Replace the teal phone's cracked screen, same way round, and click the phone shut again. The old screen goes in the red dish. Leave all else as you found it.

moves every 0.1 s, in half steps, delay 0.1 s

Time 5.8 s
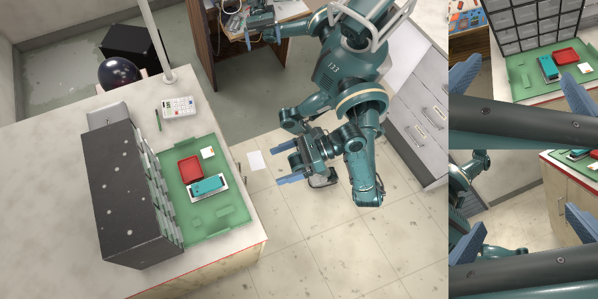C563 R526725477513531406401507489110e542775553 L523699335408535482495536593110e603747328

hold
B501502501
B503506505
B505512511
B507519516
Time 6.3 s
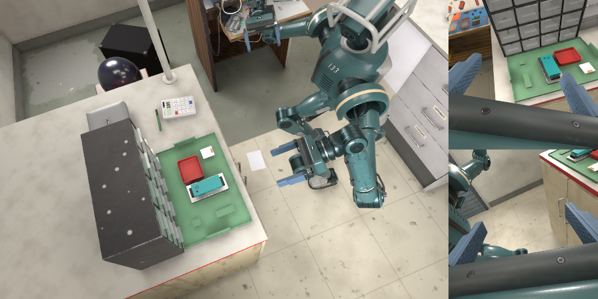C563 R526725475513531406401507488110e542775552 L524699333408535481494536593110e604747327

B509524521
B511528525
B513532527
B514534529
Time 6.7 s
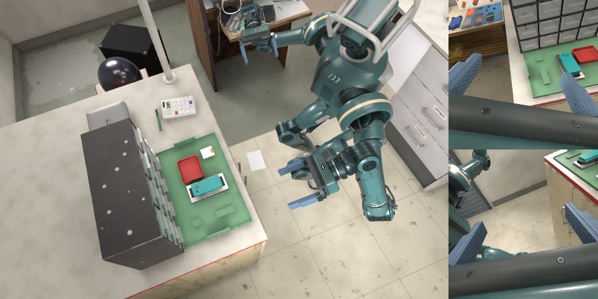C563 R522725457520531407402507482110e534775537 L530699316410535475488536593110e609747317

B514535530
B513535531
B513534530
B513532528
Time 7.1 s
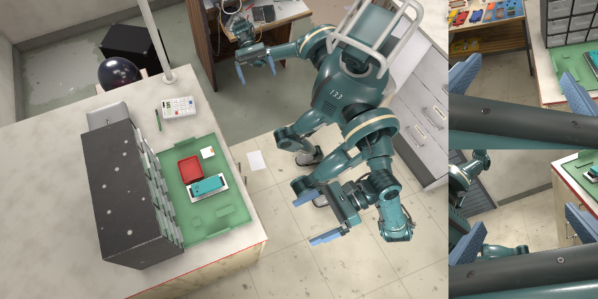C563 R519725432528531409404507473110e523775513 L540699292413535467480536591110e619747301

B512529525
B510525521
B507520517
B505514512
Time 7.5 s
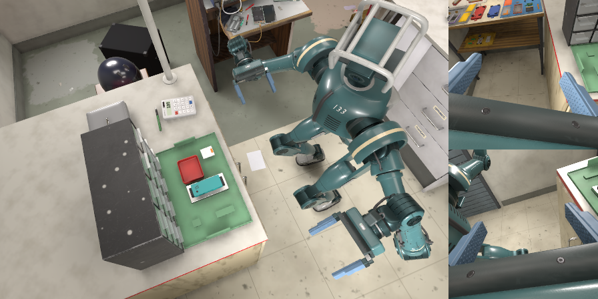C563 R518725413535531412406507466110e516775493 L549699274415535461473536590110e627747288

B503507507
hold
hold
hold
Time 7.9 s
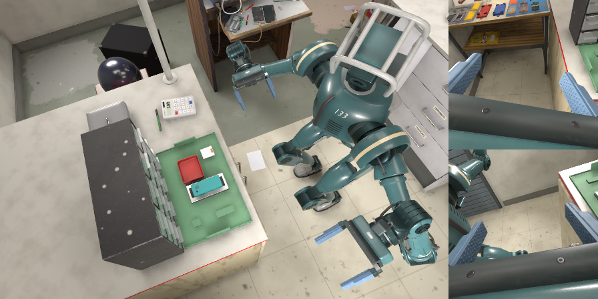C563 R518725408536531412407507464110e514775486 L552699271416535459472536589110e631747284

hold
R485504493504516500480 L478510524504500498470
R471508490508530497500 L456520548508498497500
R469506491508528497500 L456520550508498497500e538446501
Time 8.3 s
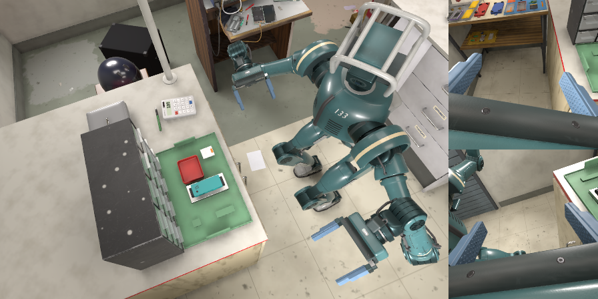C563 R516726407529533410404508472105e514775487 L548700274416537460472534590105e631745284

R473506492506520498500 L465518539506500498500e528450502
R479506492506516500500 L472516530506500500500e492480497
R479506492506516500500 L470514531506500500500e451510490
R473506490506518498500 L465518537506500498500e425526488
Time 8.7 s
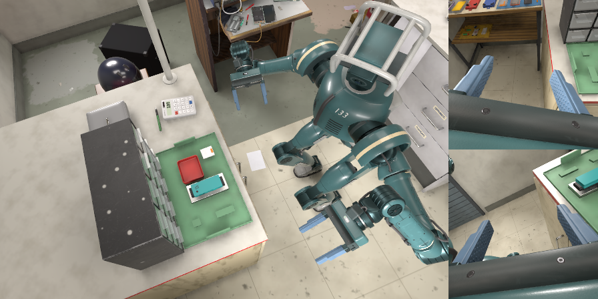C563 R511727406516537408401510487090e514772490 L541704282418540460471531591080e635736284

R459510487508526497500 L450526554508498497500e401524492
R447514484510534497500 L435532570510496497500
R442516483510538497500 L428534576512498495500
R444516483510538497500 L428536576512498495500
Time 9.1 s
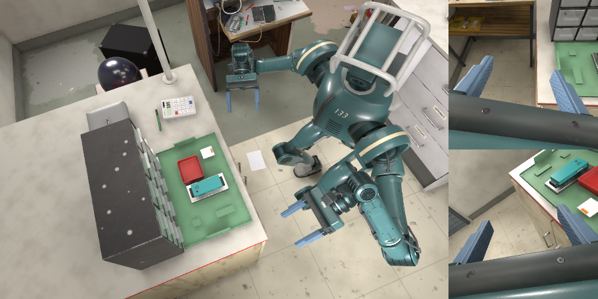C563 R501729403498543410401513509090e513770491 L529710295419545462470526592080e615741283

R444514483510538497500 L430538574510498497500
R445516484512538497500 L430538576510498497500e419496521
R447518484512538497500 L428538574512498495500e431482520
R447516484512538497500 L430536574512498495500e430484526
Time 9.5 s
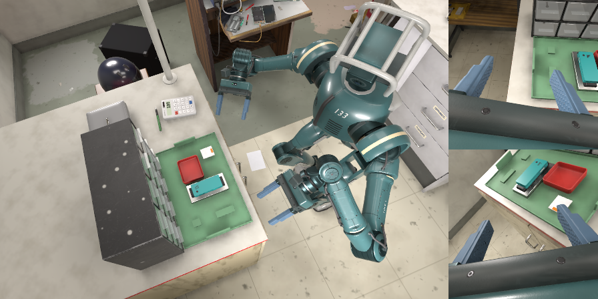C563 R489733399474550417408513537090e510765490 L514718311421550464469520593080e594742287

R447518484512538497500 L430538574512498497500e432488530
R447518484510536497500 L428540572512498497500e433486536
R449520486510536497500 L428542570512498495500e439486535
R451520486512538497500 L430542570512498495500e439490541
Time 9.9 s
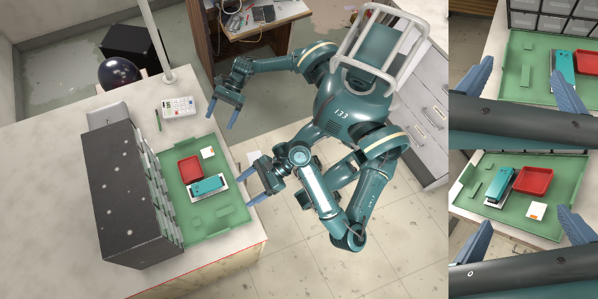C563 R477737396454557432422511562090e507762484 L498726327424556466468513594080e579738294

R453522486512538499500e488486455 L430542570512498497500
R453524486512536499500 L427548568512498497500
R459526487512536497500 L425552564510500495500
R467520489510538497500e489470465 L430550556510500497500
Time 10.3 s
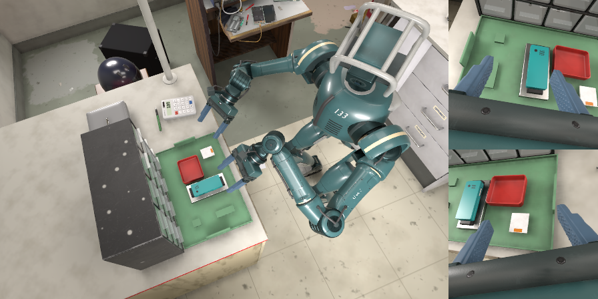C563 R466742393439563452442505581090e504758475 L482736342427561470466506594080e565739304

R477520492510538497500e488458473 L443550539512498497500
R486514497510532497500e489456483 L456544522510498497500
R494508498506518500500e493472491 L477524508
R498502500 L494506502502500500500
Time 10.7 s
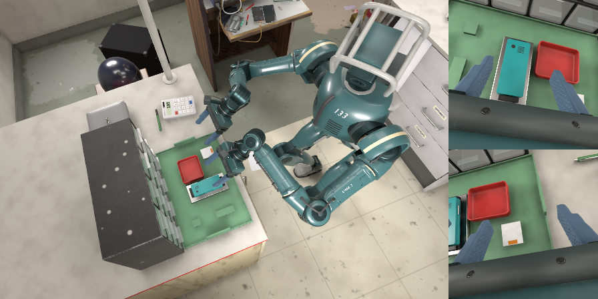C563 R462746392431567474465500594090e502751469 L471746349429565473465501594080e557743314

hold
hold
L485520483500500500479
L469542468
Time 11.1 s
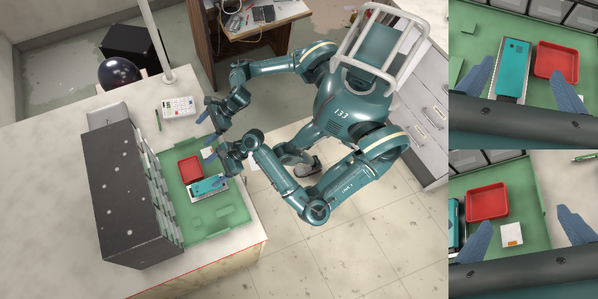C563 R462746392430567474465500594090e502749469 L470746349429565473465500594080e556743314

L471556470
L483554483498500502500
L493538493
L498518498
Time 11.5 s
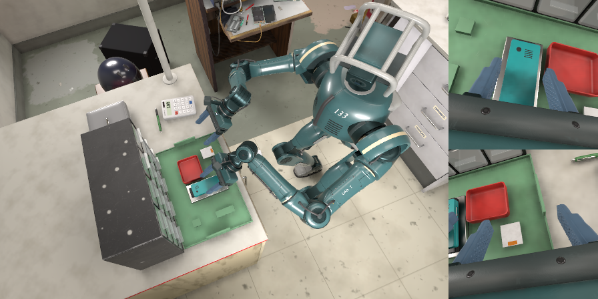C563 R462746392430567474465500594090e502749469 L465757344429564473465501594059e558748313

L500504500
L500502500
L500500500500500500460
L500500500500500500460
L500500500500500500460
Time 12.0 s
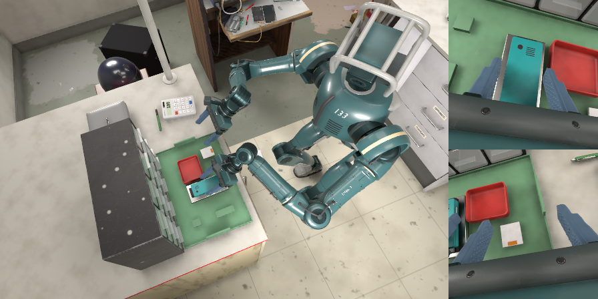C563 R462746392430567474465500594090e502749469 L465759344428564473465501594059e559749313

hold
hold
hold
L500500500500500500460
L500500500500500500490
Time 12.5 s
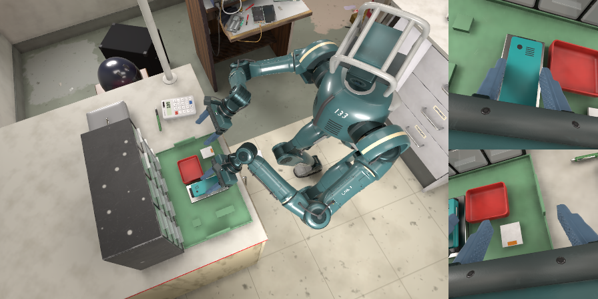C563 R462746392430567474465500594090e502749469 L465759344428564473465501594047e559749313

L500500500500500500490
L500500500500500500490
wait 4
L500492498
L504484496
L516476479
L531480459
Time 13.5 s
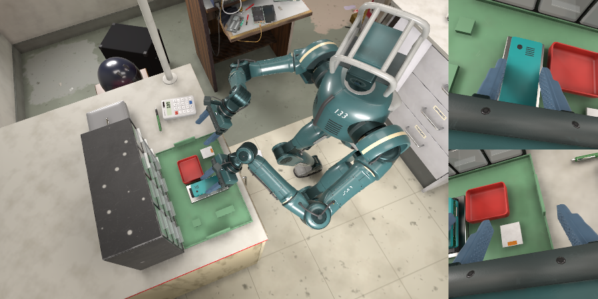C563 R462746392430567474465500594090e502749469 L466756343428564473465501594047e559749313

L541492440
L550506430
L552520427
L549530434
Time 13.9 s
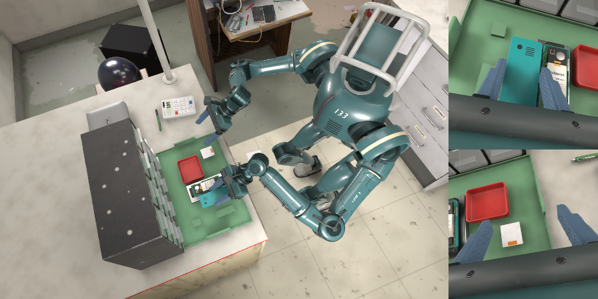C563 R462746392430567474465500594090e502749469 L475756330428564473465500594047e568749303

L536538453
L522542472
L509532487
L502518496
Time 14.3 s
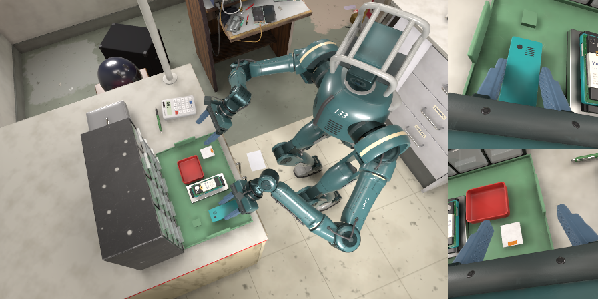C563 R462746392430567474465500594090e502749469 L482764321428564473465500594047e580753296

hold
L500502500
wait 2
L500500500500500500515
L500500500500500500511
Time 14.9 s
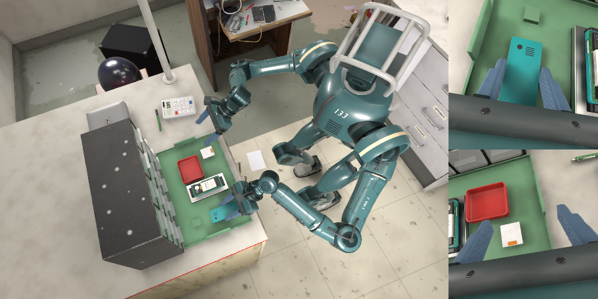C563 R462746392430567474465500594090e502749469 L482765321428564473465500594047e580754295

hold
hold
L496486504
L489460513
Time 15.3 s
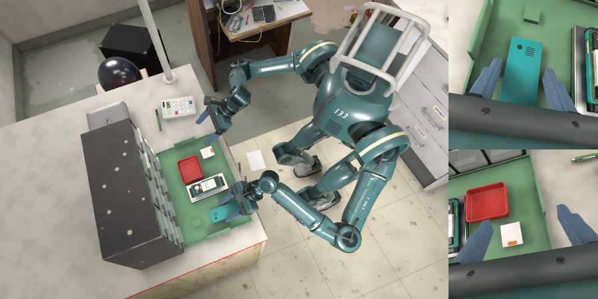C563 R462746392430567474465500594090e502749469 L482765321428564473465500594058e580754295

L474442530
L458444550
L445458565
L440472573498500502500
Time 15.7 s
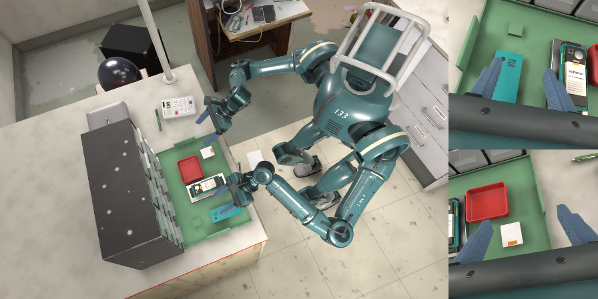C563 R462746392430567474465500594090e502749469 L477755327428564473465500594058e572750300

L445488569
L456502556
L471508537
L487504515
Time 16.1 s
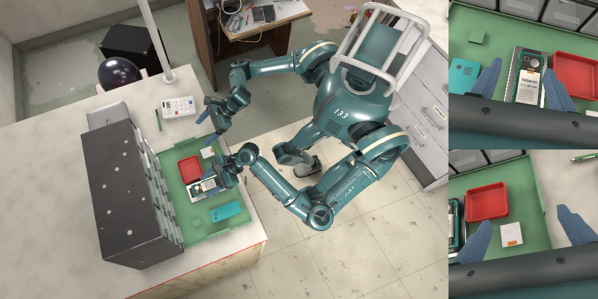C563 R462746392430567474465500594090e502749469 L465752341428564472465501594058e559746312

hold
L500502500
L500502500
hold
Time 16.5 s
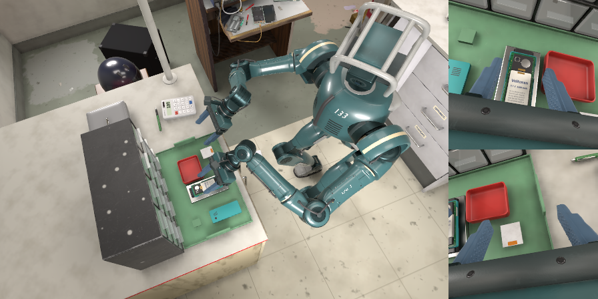C563 R462746392430567474465500594090e502749469 L464752343428563472465501594058e557747314

L498502498500500500486
L483520493
L469536489
L475530492
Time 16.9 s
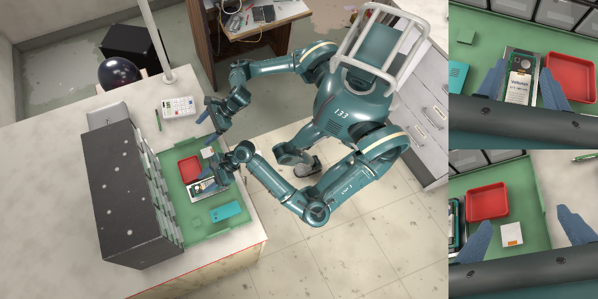C563 R462746392430567474465500594090e502749469 L462754343428563472465501594044e557747314

L492514499
L500506502
hold
hold
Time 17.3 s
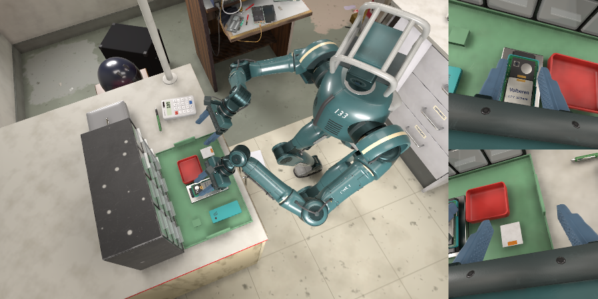C563 R462746392430567474465500594090e502749469 L459758342428563472465501594044e557749315

L500498500500500500460
L500498500500500500460
L500500500500500500460
L500500500500500500466
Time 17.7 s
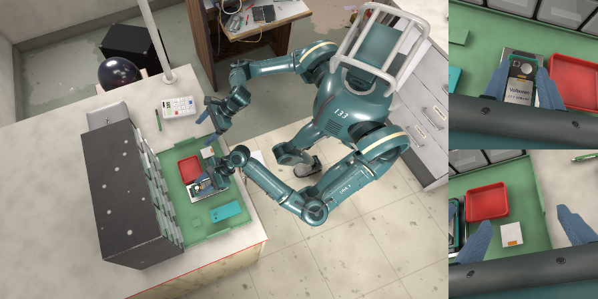C563 R462746392430567474465500594090e502749469 L459758342428563472465501594034e557749315

hold
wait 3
R500500500500500500476 L500494500
L502486496
L512474481500510500500
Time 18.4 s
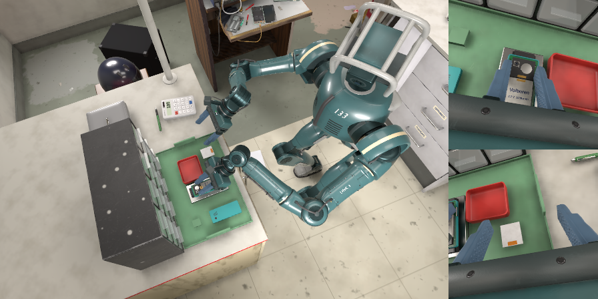C563 R462746392430567474465500594088e502749469 L459758342428563472465501594033e557749315

R502500494 L527472464500518500500
R501502466e497480482 L539478443500522500500
R503506434500500502500e495462462 L549488432500524500500
R503508409498500504500e497460442 L552494425500524500500
